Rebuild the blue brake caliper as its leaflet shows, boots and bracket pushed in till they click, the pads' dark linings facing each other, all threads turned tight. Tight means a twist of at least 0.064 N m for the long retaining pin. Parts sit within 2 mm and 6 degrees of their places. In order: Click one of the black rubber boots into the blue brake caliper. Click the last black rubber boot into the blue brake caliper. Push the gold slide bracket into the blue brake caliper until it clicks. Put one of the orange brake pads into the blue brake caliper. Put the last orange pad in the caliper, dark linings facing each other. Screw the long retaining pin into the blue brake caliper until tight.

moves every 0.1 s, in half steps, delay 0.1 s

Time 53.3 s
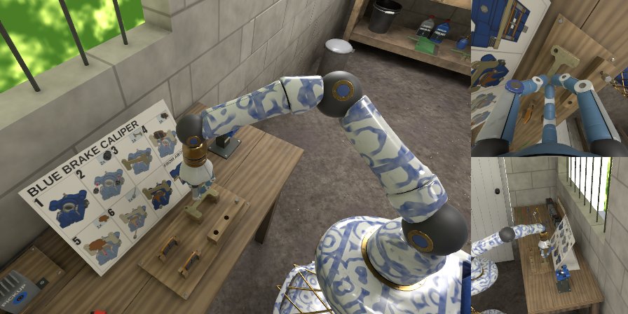C549 R481670368501600500586499449007t500489647i510506646m490506647e558583376

hold
R500500500
hold
Rt500494500i510506501m490505500
Ri512507500m489506499
Ri521512505m480511504
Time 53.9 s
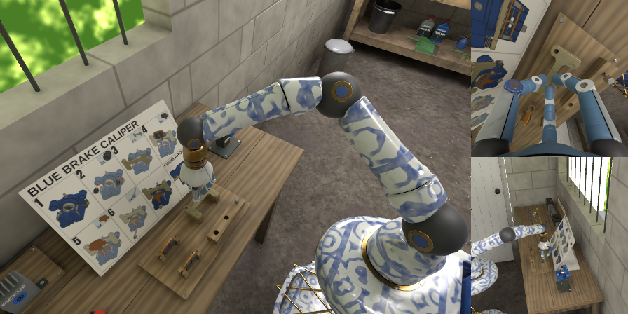C549 R481672368501600500586499449015t500486647i515508647m486508647e558584376

Ri525515505m475514505
Ri525515503m475515503
Ri526515499m474515500
Ri526515496m474515497
Ri522512496m477513496
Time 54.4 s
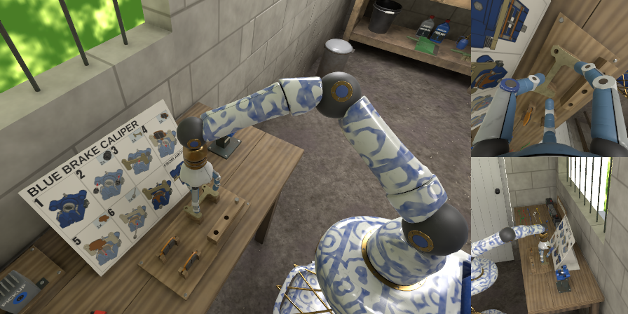C549 R481672368501600500586499449072t500483647i550529651m451529651e558584376

Rm486508496
Ri506503498
hold
hold
R499510499
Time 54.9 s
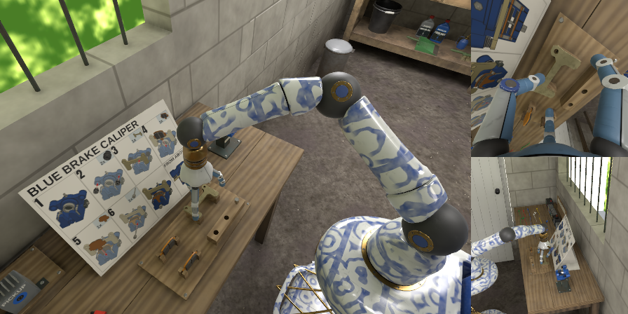C549 R481672368501600500586499449099t500483647i568539647m433539647e558584376

R500522497
R500532497
R500532497500500503500
R500526497
R500518500
